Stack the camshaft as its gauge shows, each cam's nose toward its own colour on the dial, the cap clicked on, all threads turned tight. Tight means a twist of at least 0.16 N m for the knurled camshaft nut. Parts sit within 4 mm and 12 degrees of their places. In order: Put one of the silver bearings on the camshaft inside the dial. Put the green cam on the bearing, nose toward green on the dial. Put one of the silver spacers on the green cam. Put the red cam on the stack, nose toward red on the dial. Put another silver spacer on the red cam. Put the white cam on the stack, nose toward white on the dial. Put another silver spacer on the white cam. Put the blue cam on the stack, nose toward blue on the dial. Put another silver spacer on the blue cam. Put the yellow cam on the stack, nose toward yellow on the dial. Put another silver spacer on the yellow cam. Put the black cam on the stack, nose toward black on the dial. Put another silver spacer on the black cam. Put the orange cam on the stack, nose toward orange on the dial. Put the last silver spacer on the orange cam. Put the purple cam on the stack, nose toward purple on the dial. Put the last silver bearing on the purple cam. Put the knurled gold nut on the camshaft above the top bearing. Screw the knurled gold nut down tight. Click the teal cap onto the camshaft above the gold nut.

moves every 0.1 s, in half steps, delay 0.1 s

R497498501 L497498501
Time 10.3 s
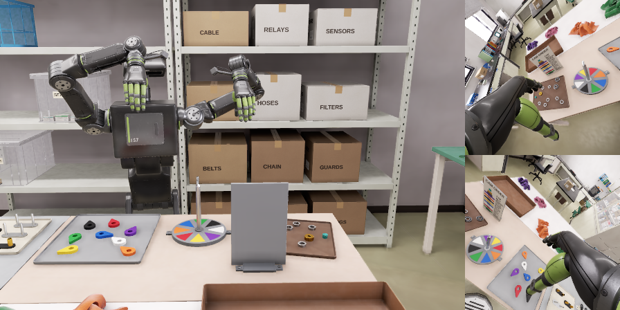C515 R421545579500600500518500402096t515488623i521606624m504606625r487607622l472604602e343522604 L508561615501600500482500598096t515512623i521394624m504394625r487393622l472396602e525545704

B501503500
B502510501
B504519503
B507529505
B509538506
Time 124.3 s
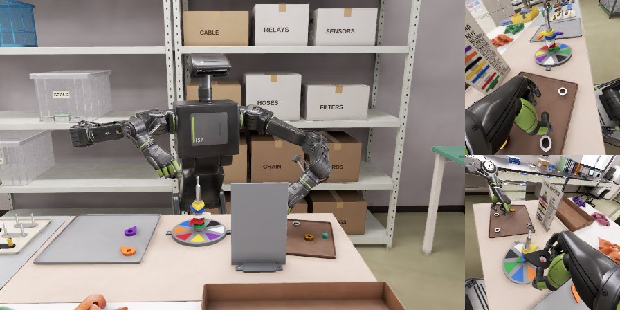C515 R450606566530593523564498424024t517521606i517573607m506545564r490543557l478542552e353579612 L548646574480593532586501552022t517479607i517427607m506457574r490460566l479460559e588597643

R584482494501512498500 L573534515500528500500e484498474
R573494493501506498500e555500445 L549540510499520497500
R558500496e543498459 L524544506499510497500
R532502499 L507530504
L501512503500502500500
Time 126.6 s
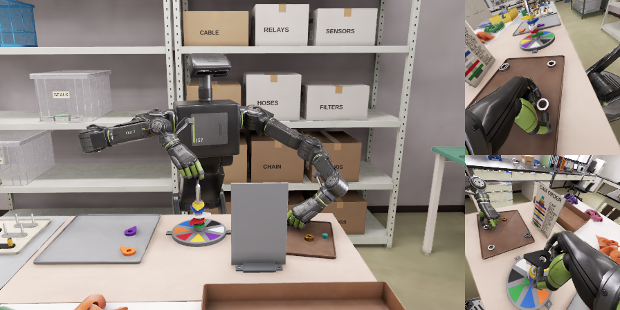C515 R469609564533593518551499414024t517521606i517573607m506545564r490543557l478542552e367581597 L561661577486592536594501535015t517475607i517432608m506457574r490460566l479460559e582601636

R499526502 L499502502t500492500i500506500
R501526503 Lt499503498i500503497m500500499r500500499
R499526502 Lt500499497i501506496m500500497r500500497l500500498
R499526502 Lt500496496i501508495
R499530502 Li501506497m500500497r500500497l501500497
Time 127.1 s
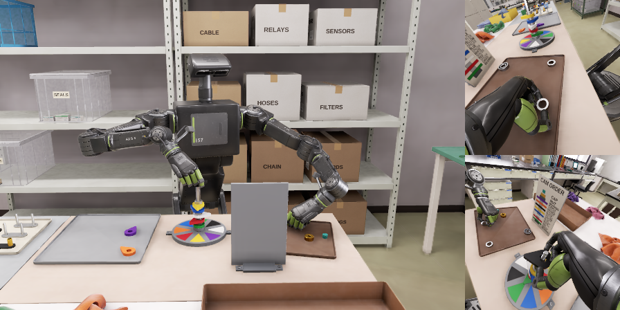C515 R469616564533593518551498414024t517521606i517573607m506545564r490543557l478542552e367584598 L561662577486592535594501535013t517474606i518435607m507457572r490460564l479460558e582601636

R498540504t501504499i500494499 Lt500492497i501509497m500500497r500500497
R498544504t501505499i500493498r500500499l501500500 Lm500500497r500500497l501499498
R498546504t501506499i500492498m500500499 Lm500500497r500500497l500500498
R498536504t501507499i501491498 Lm500500497r500500497l500500498
R498522504i501490497l500500499
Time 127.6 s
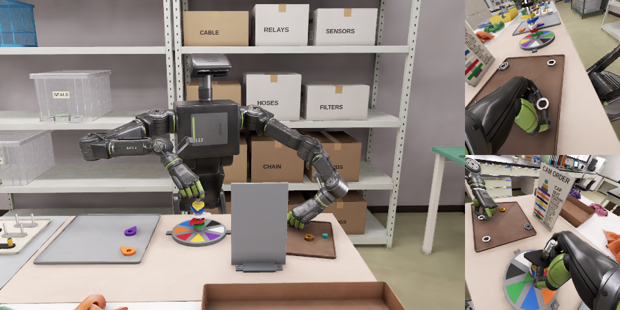C515 R469627564533593518551499414023t517522606i516574608m506545563r490543556l478542551e367589599 L561662577486592535594501535012t518473607i517435608m507456568r490460560l479460555e582601636

R498512504t501508498 Lm500500497r500499497l500499498
R498510504
hold
Lm500499498r500499499l500499498
hold
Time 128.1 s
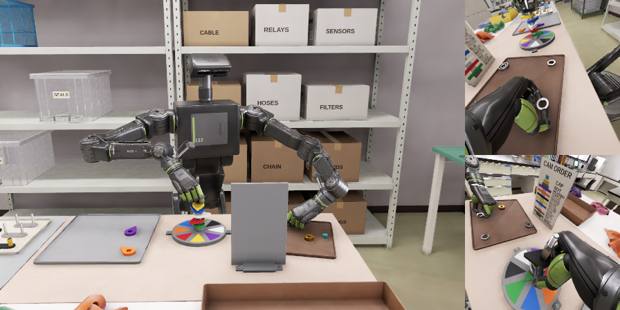C515 R469629564533593518551499414023t518522606i516574608m506545563r490543556l478542551e366590599 L561662577486592535594501535012t518473607i517435608m507456564r490459557l478459552e582601636

hold
Rt500504499i501495499 L499486502m500499499r499499499
R498496504t499500500i500499500 L496472503
Rt500498500i500502500 L488456501498496499500
R500494504t498496501i499504500 L476448499500494500500
R498486504t498495501i499504501 L453442496500488500500
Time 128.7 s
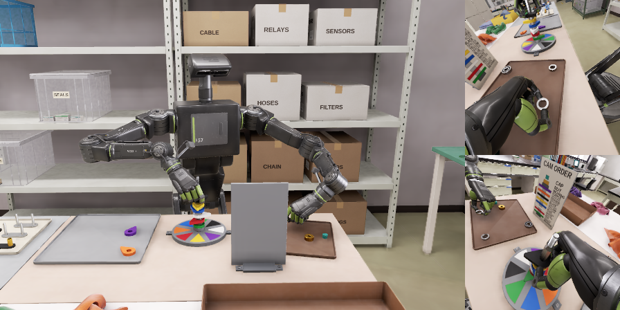C515 R469629564533593518551499414025t517520607i516576608m506545563r490543556l478542551e366590599 L560656577486593535593500536013t518473607i517435608m507455563r490458556l478458551e584600638

R496476500t499496500e499484497 L429442493500482500500
R479474489t501498500i500501500m500500501 L419444492500478500500
R460478477500502500500t501499500m500499505r500498504l500499501 L415444490500478500500e508482502
R438494463500514500500t500499500m500498507r500499504l501498505 L417442491500478500500e505478496
R425510454500526500500t499499500m500498508r500498507l500498504 L417442491500478500500e500480491
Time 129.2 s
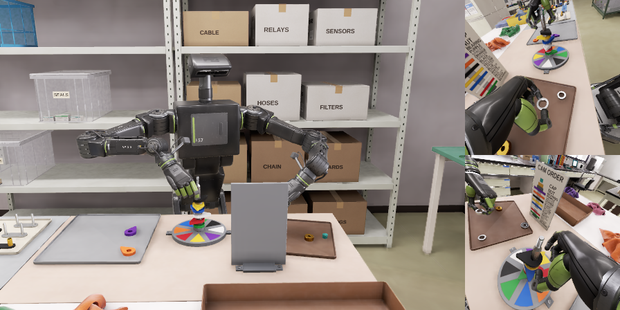C515 R463624561533593518550499413031t517516607i516579608m506544566r490542558l478541551e364586601 L541641573481593532586500552013t518473607i517435608m507455563r490458556l478458551e588596641

R419526452500538500500m500500506l501499506 L415444490499478502500e496484487
R421538452500550500500r500499505 L414444492499478502500e493480483
R424542452500556500500m500501502r500500502l501499504 L416442493500478500500
R424542452500556500500r500500502l500500502 L417442491500478500500
R425542453500554500500m500500501 L417444491499478502500
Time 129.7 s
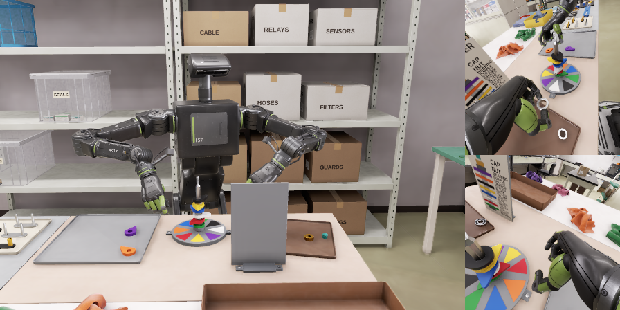C515 R442634546538592503510499401031t516515607i516579608m506544573r490540565l479539559e356586610 L517626570475593527573500568013t518473607i517435608m507455563r490458556l478458551e586590637

R425540452497556501500l500500501 L419442492499478502500
R425540452497556501500 L417442491500478500500
R427542453500556500500 L417442491500478500500
R431544455500552500500 L414444492499476502500e459456457
R440546460499546502500 L414450492499474502500
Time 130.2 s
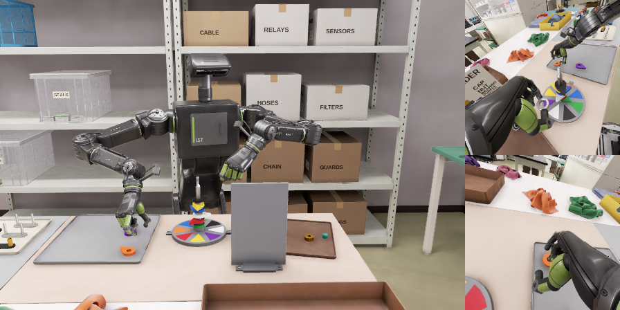C515 R422645532535592484460500408031t516515607i516579608m506544574r490540566l479539560e355590612 L495611566470593521558500581013t518473607i517435608m507455563r490458556l478458551e579582627

R461548475499532502500e516518486 L412464493500474500500
R480548490500516500500 L412480491502472501500
R496532498 L425492493499474502500
R501514503499502502500 L445498497499480502500
R504500502 L470502501499488502500
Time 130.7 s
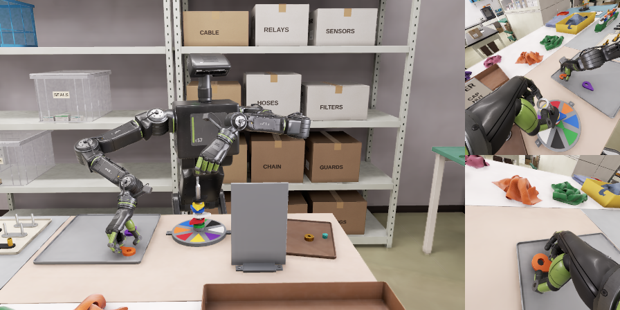C515 R414657527531592477442499418031t516515607i516579608m506544574r490540566l479539560e358595609 L471605563465593513536500593013t518473607i517435608m507455563r490458556l478458551e564572615

R504498502 L493504501
L502502501500500500500
hold
L501498503
hold
hold
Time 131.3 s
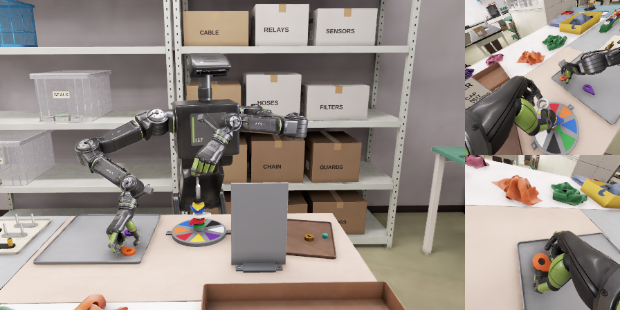C515 R414657527531592477442499418031t516515607i516579608m506544574r490540566l479539560e358595609 L469605562465593512534500594013t518473607i517435608m507455563r490458556l478458551e562572614

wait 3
R503496504 L503498504
R504496502
L503498504
hold
hold
R501504503 L504504502
R501510503 L504512502
